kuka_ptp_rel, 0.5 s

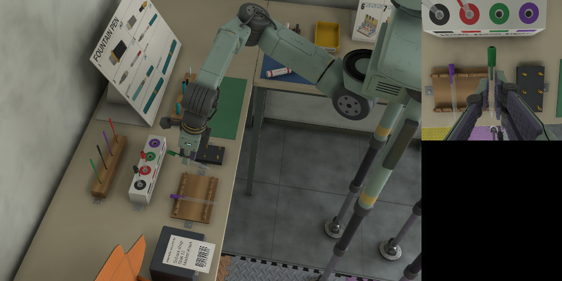R joints 15 105 -80 108 -83 94 84, 615 307 881, 17 2 -98, 17 -98 1, 8. Torso joints 570. Camera 273 958 1865, 24 -58 -78, -93 -38 0

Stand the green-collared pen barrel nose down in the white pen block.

PTP_REL {A1 1.86, A2 5.37, A3 -0.99, A4 8.37, A5 -14.87, A6 -2.98, A7 8.00}
GRIP(0.2)
